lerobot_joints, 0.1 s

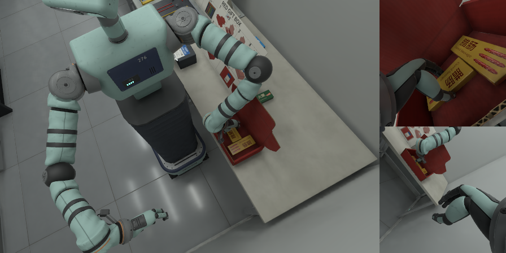R joints 55 45 -29 75 127 -94 -36, 551 -179 1131, 18 17 -97, 0 99 17, 26, tips 13 20 104, 17 59 106, 3 59 105. L joints 79 42 -124 109 -145 94 -26, 335 270 870, 0 0 -100, -7 -100 0, 46, tips 13 -9 104, 17 -68 105, 4 -68 105. Torso joints 376. Base. Camera 624 -7 1859, -39 10 -92, 48 87 -11
{"right_j1.pos": 55.4, "right_j2.pos": 45.0, "right_j3.pos": -28.5, "right_j4.pos": 75.1, "right_j5.pos": 126.6, "right_j6.pos": -93.8, "right_j7.pos": -36.3, "right_grip.pos": 32, "right_thumb_x.pos": 12.7, "right_thumb_y.pos": 20.0, "right_thumb_z.pos": 104.3, "right_index_x.pos": 17.3, "right_index_y.pos": 58.6, "right_index_z.pos": 105.6, "right_middle_x.pos": 3.2, "right_middle_y.pos": 58.9, "right_middle_z.pos": 105.0, "left_j1.pos": 79.1, "left_j2.pos": 42.0, "left_j3.pos": -123.8, "left_j4.pos": 109.1, "left_j5.pos": -145.1, "left_j6.pos": 93.8, "left_j7.pos": -25.9, "left_grip.pos": 57, "left_thumb_x.pos": 12.9, "left_thumb_y.pos": -9.2, "left_thumb_z.pos": 104.2, "left_index_x.pos": 16.9, "left_index_y.pos": -67.7, "left_index_z.pos": 104.8, "left_middle_x.pos": 3.9, "left_middle_y.pos": -68.2, "left_middle_z.pos": 105.0, "t1.pos": 376.4, "forward.pos": 0.0, "left.pos": 0.0, "turn_left.pos": 0.0}

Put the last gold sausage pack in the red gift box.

{"right_j1.pos": 55.3, "right_j2.pos": 45.0, "right_j3.pos": -28.5, "right_j4.pos": 75.2, "right_j5.pos": 126.6, "right_j6.pos": -93.8, "right_j7.pos": -36.3, "right_grip.pos": 33, "right_thumb_x.pos": 12.8, "right_thumb_y.pos": 20.2, "right_thumb_z.pos": 104.6, "right_index_x.pos": 17.3, "right_index_y.pos": 58.4, "right_index_z.pos": 105.1, "right_middle_x.pos": 3.3, "right_middle_y.pos": 58.4, "right_middle_z.pos": 105.4, "left_j1.pos": 79.4, "left_j2.pos": 42.2, "left_j3.pos": -123.8, "left_j4.pos": 109.6, "left_j5.pos": -145.1, "left_j6.pos": 94.0, "left_j7.pos": -25.8, "left_grip.pos": 39, "left_thumb_x.pos": 12.8, "left_thumb_y.pos": -16.7, "left_thumb_z.pos": 104.2, "left_index_x.pos": 16.9, "left_index_y.pos": -63.2, "left_index_z.pos": 104.8, "left_middle_x.pos": 3.8, "left_middle_y.pos": -66.2, "left_middle_z.pos": 105.0, "t1.pos": 376.4, "forward.pos": 0.0, "left.pos": 0.0, "turn_left.pos": 0.0}
